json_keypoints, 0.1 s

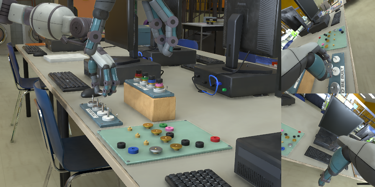R 585 -420 342, 0 0 -100, 100 0 0, 119, tips 21 -14 152, 30 130 154, 6 130 155. L 604 275 98, 0 1 -100, -62 78 1, 31, tips 21 -32 153, 34 -83 154, 9 -83 155. Base. Camera 459 -1159 428, 19 95 -23, 98 -20 1
{"right": {"points": [585.2, -419.9, 462.1, 515.6, -419.8, 342.1, 654.6, -419.9, 342.0], "thumb": [21.3, -13.6, 151.9], "index": [29.9, 129.6, 153.6], "middle": [5.7, 130.2, 154.5]}, "left": {"points": [604.1, 274.0, 218.2, 588.2, 295.1, 98.4, 620.0, 255.3, 98.0], "thumb": [21.2, -31.7, 153.2], "index": [33.9, -83.2, 154.3], "middle": [8.6, -82.8, 154.6]}, "base": [0.0, 0.0, 0.000]}

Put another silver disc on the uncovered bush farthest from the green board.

{"left": {"points": [604.1, 274.0, 213.2, 592.8, 289.3, 93.3, 615.4, 261.1, 93.1], "thumb": [22.3, -38.2, 151.8], "index": [33.3, -80.7, 153.9], "middle": [8.9, -80.2, 153.6]}, "base": [0.0, 0.2, 0.000]}
